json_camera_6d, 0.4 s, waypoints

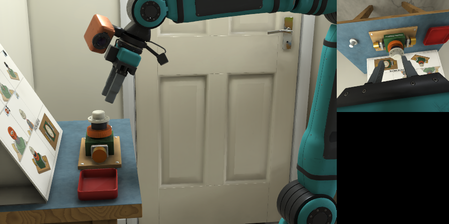R -145 -43 1209, -42 89 16, 25 29 -92, 48. Camera 1344, 0 -95 -30
{"arm": {"position": [-0.145, -0.043, 1.209], "rotation": [0.873, 0.343, 0.347, 0.253, 0.289, -0.923], "gripper": 0.048}}

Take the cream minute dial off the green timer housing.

{"arm": {"position": [-0.167, -0.004, 1.200], "rotation": [0.869, 0.338, 0.363, 0.272, 0.287, -0.919], "gripper": 0.048}}
